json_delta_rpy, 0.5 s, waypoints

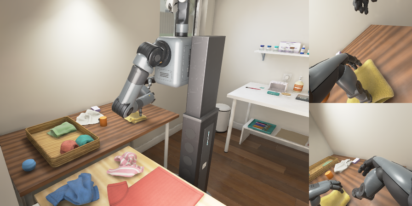R 495 -160 927, -21 74 -63, 96 27 0, 50, tips 17 14 124, 27 80 125, 6 81 125, -16 81 121. L 413 1 794, 0 0 -100, -99 10 0, 86, tips 16 5 123, 28 -97 124, 6 -98 124, -17 -98 121. Base. Camera -560 910 1378, 61 -70 -36, -75 -66 2

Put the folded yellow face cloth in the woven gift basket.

{"right": {"position": {"x": 0.0, "y": 0.1, "z": 0.0}, "thumb": {"thumb_x": 0.0, "thumb_y": 0.5, "thumb_z": -0.3}, "index": {"index_x": 0.1, "index_y": 0.6, "index_z": 0.0}, "middle": {"middle_x": 0.0, "middle_y": 0.6, "middle_z": 0.0}, "ring": {"ring_x": -0.1, "ring_y": 0.6, "ring_z": 0.0}}, "left": {"position": {"x": 0.2, "y": 0.1, "z": -21.4}, "rotation": {"roll": -0.1, "pitch": -0.1, "yaw": 0.0}, "grip": 0.89, "thumb": {"thumb_x": 0.2, "thumb_y": -0.4, "thumb_z": 0.0}, "index": {"index_x": -0.4, "index_y": 0.1, "index_z": 0.0}, "middle": {"middle_x": 0.0, "middle_y": -0.2, "middle_z": 0.0}, "ring": {"ring_x": 0.4, "ring_y": 0.3, "ring_z": -0.1}}}
